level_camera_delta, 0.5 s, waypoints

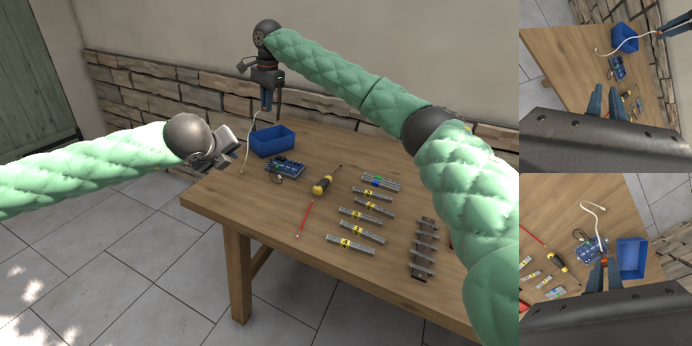R 23 348 880, -1 100 0, -63 -1 77, 10. L -75 378 617, 27 64 72, 80 -57 20, 13. Camera 576, 0 57 82, 100 0 0

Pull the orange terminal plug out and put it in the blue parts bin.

R540427547500542499490 L500500500500500500500
